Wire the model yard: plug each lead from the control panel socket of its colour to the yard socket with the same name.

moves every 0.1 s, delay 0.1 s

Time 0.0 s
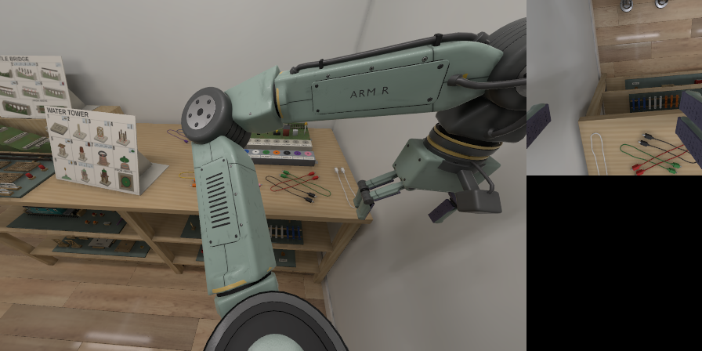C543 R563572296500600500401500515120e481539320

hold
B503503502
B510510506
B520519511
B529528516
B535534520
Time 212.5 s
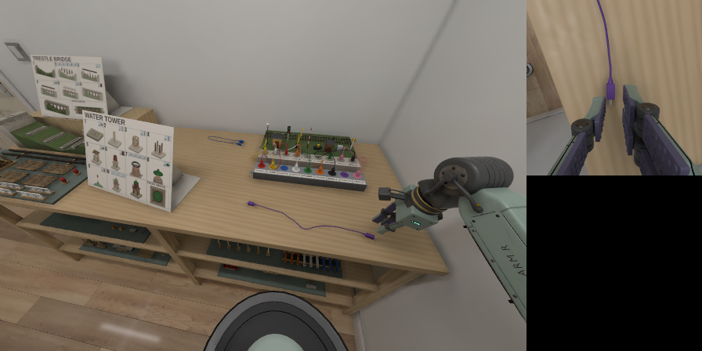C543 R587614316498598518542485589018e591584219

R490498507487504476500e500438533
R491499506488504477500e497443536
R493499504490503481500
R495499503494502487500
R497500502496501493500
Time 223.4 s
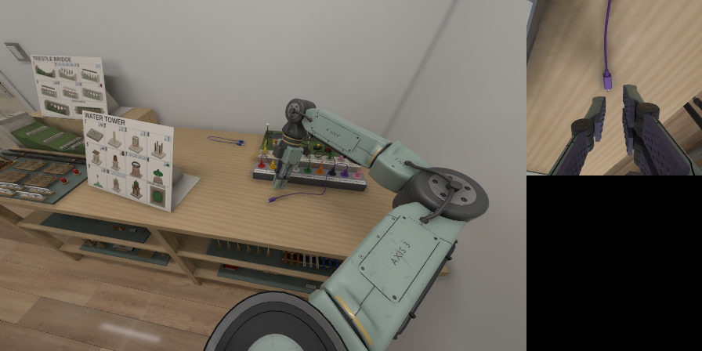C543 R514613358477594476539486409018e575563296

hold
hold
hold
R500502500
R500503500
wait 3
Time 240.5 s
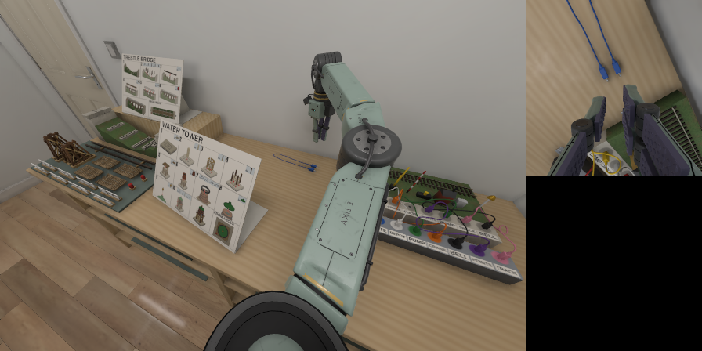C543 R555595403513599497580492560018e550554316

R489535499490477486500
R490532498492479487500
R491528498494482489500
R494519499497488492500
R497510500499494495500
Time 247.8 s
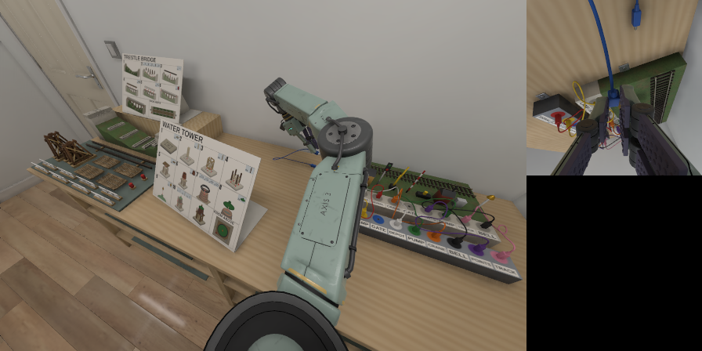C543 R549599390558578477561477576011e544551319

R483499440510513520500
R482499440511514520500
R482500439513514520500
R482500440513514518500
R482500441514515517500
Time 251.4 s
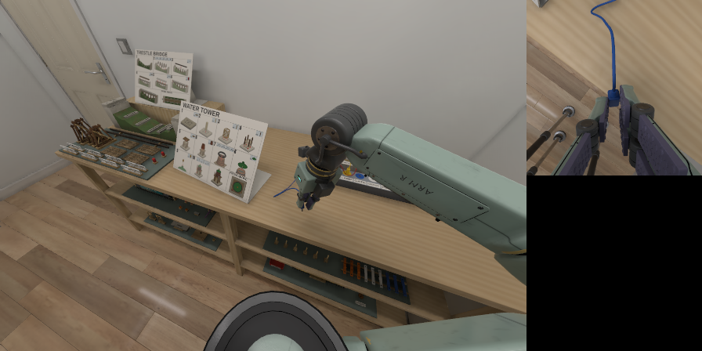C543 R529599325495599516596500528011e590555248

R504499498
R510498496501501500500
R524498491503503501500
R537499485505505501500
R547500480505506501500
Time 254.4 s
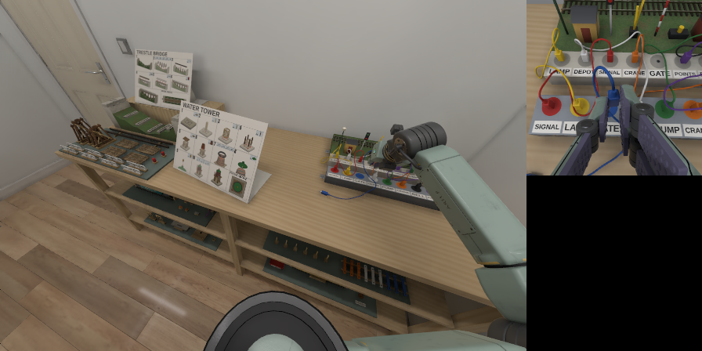C543 R600599373524572565594500466011e594583247

R498520505
R498514502
hold
R499502500
hold
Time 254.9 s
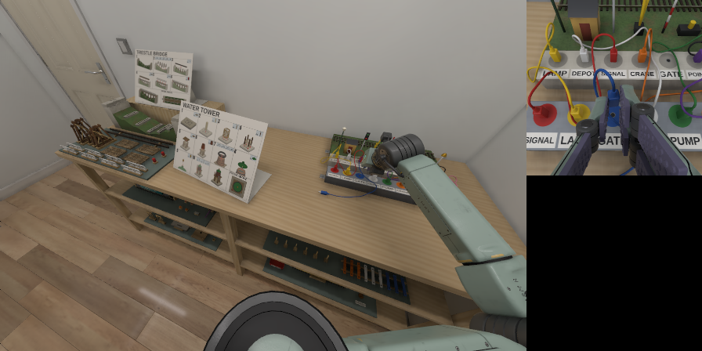C543 R599608376525571566594500465011e594587249

hold
hold
hold
R500500501
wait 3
R500506502
R500512504
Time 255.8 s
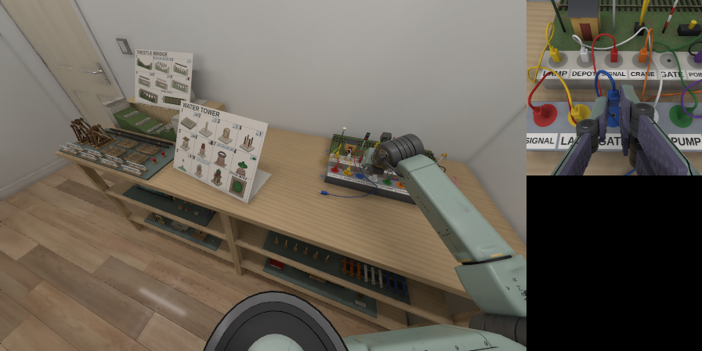C543 R599608377525571566594500465011e594587249

R500519504
R499520501
R500515500
R499509499
R495504495
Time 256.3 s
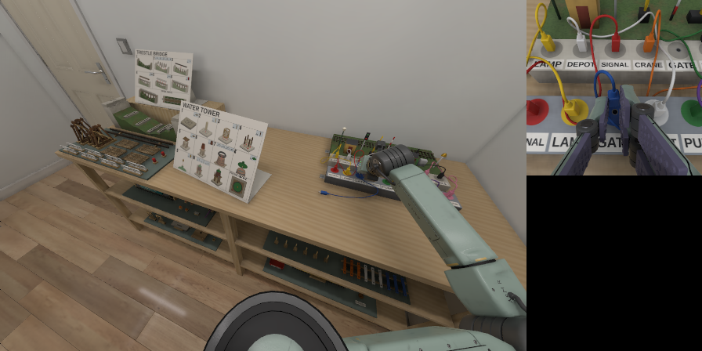C543 R599616378525571566594500465011e594592250

R489501490
R482499484
R477500480
R478500481
R484500486
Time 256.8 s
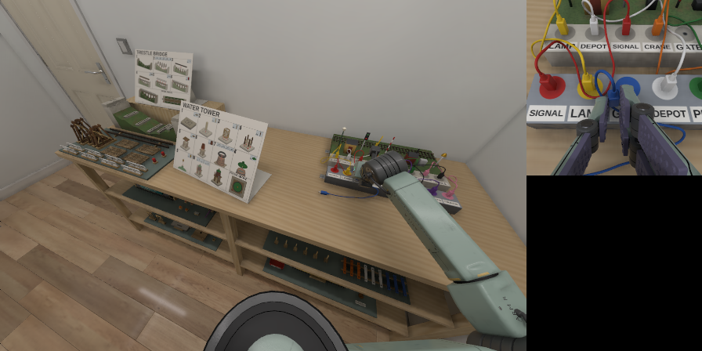C543 R591617371525570566594500465011e594593244

R496498496
R508494507
R520488519
R527483524
R523482518
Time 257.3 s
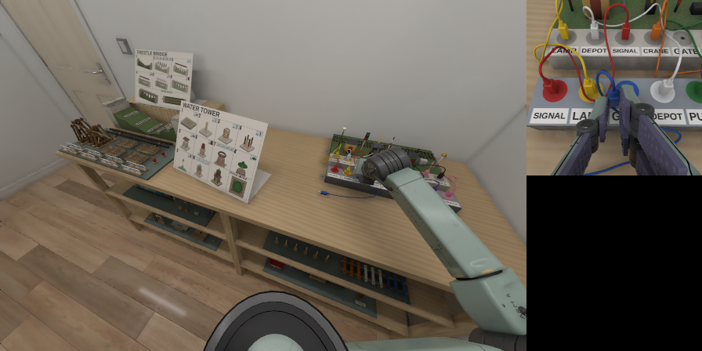C543 R594613373525571566594500465011e594592245

R514483508
R506489501
hold
hold
hold
R500500500500499500500
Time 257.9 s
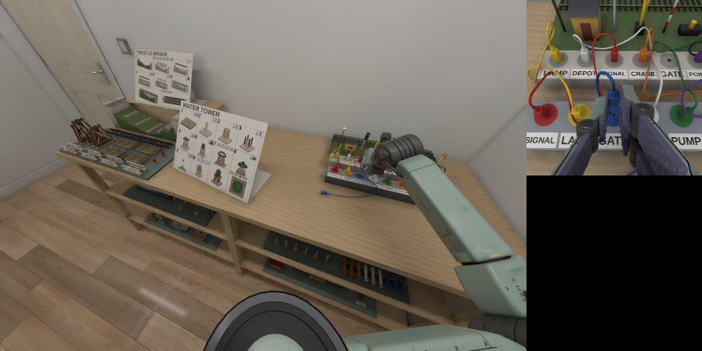C543 R599608376525571566594500465011e594588249

R501500500500496500500
R502501500500490500500
R503501500500484500500
R503501500501479500500
R504500500501476500500
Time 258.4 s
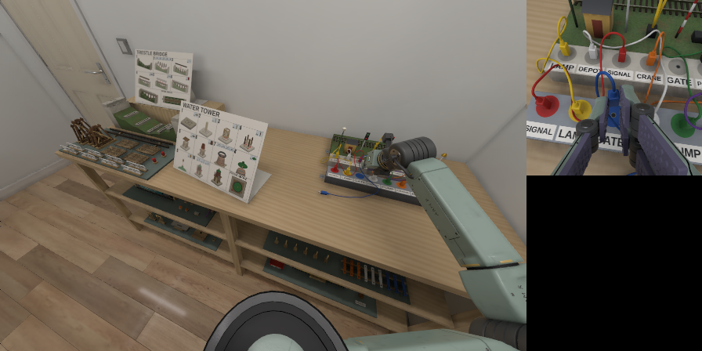C543 R600608377514571569598499481011e594589248

R504501500500477501500
R503501500500480500500
R501501500500486500500
R501500500500493500500
hold
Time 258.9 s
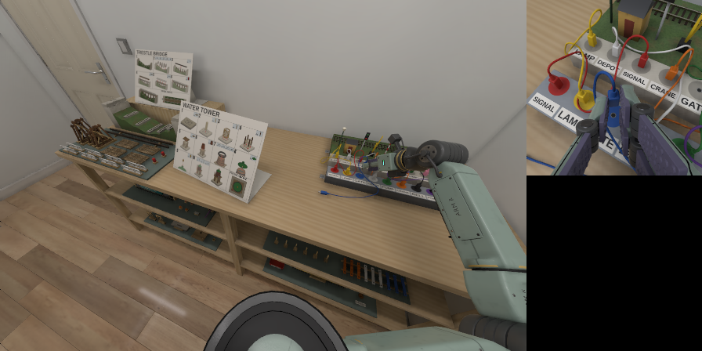C543 R601608376489570570599500515011e593593249

R500500500500499499500
hold
hold
R501508499
R501515498
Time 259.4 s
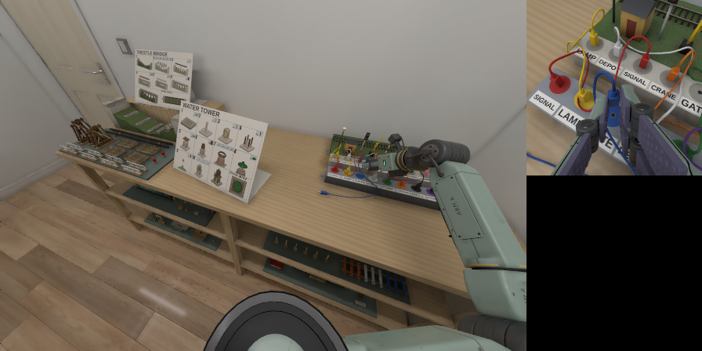C543 R601608377489571570599500516011e593593249

R500519498
R500517499
R500514500
R500510500499500500500
R500508500496500500500
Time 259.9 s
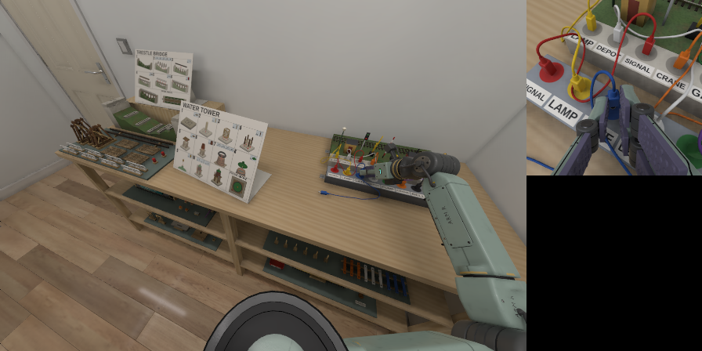C543 R601617376489571570599500516011e593598247

R500509500492500499500
R500511500488500498500
R500514500486500498500
R500515501486501498500
R501514501487501498500
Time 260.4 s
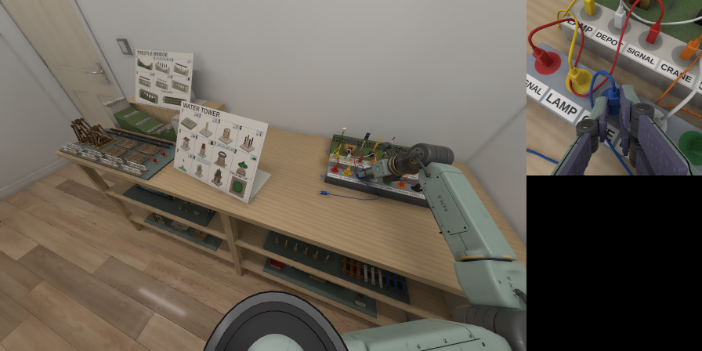C543 R602619376490580559599500517011e594593253

R501514501490500499500
R501514501
R501510501
R501505501
R501504501
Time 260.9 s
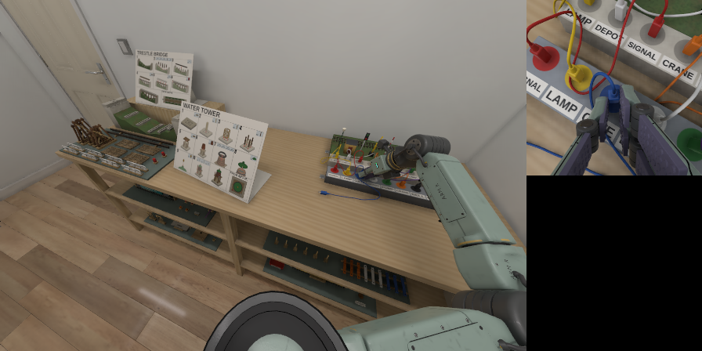C543 R601619376491585552599500517011e593588257

hold
hold
R500501500500500500500
hold
hold
hold
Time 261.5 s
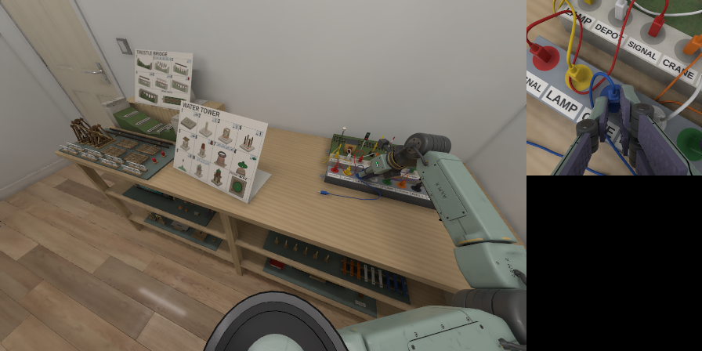C543 R601619376491585552599500517011e593587257

R500501500500500500510
R500501500500500500507
hold
hold
R501498500499500500500
R502494498499501499500
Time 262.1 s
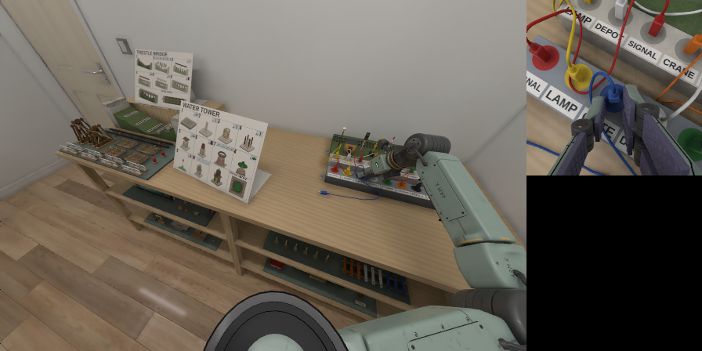C543 R601619376491585552599500517018e593587257

R502486494499501499500
R501472490
R500464489499503500500
R495465491497508499500
R489475495493514499500
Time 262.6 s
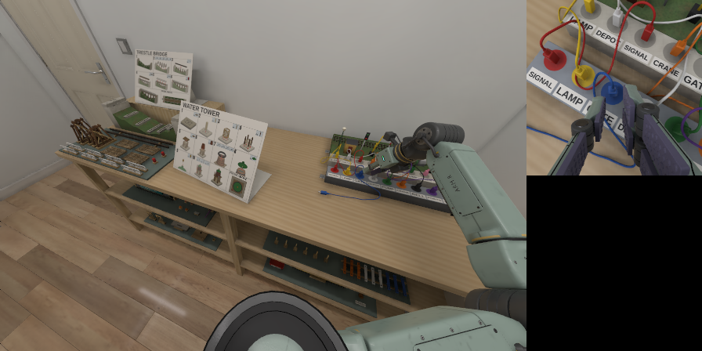C543 R602609373493586551599500514018e594581256

R483486497490521499500
R481494497489526499500
R480497496488529500500
R480498496487529502500
R479499497487529503500
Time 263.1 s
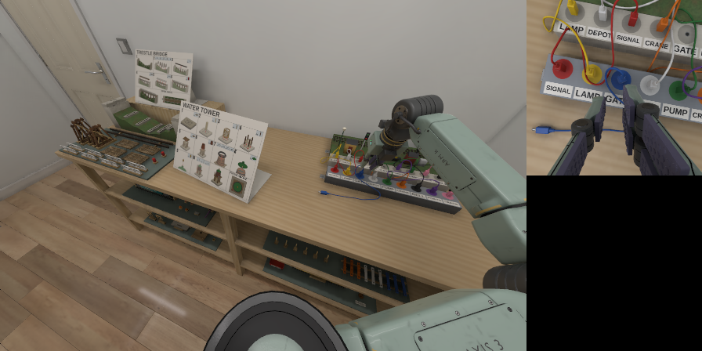C543 R594601370511593535597497477018e591566261

R481500497488529504500
R481499498489530505500
R482499497489529506500
R482499498490529508500
R483500497491529509500
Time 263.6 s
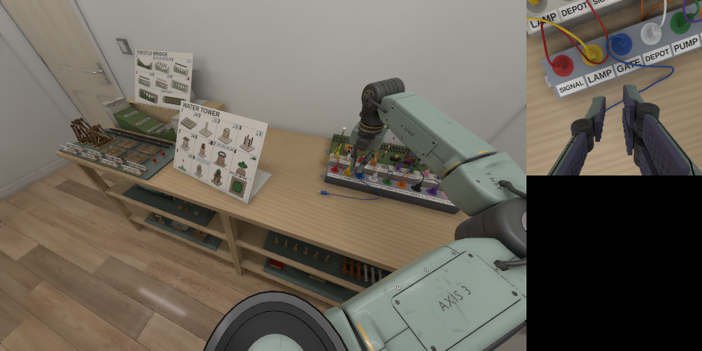C543 R584601368514599506572494431018e585557276

R483501497491529509500
R483504497492529510500e492497513
R484510497494530511500e497500506
R485516496495530511500
R485521495496530512500
